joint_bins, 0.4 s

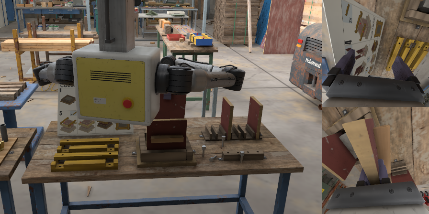R joints 77 38 -79 124 89 -99 -9, 391 -126 262, -10 -1 -100, 99 8 -10, 18. L joints 66 48 -59 121 83 -100 -5, 450 198 288, 4 -13 -99, -95 -31 0, 94. Torso joints 360. Camera -1210 -423 826, 91 19 -36, 21 -98 2

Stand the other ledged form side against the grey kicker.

125 119 117 155 103 127 123 1 128 128 128 128 128 128 128 255 128
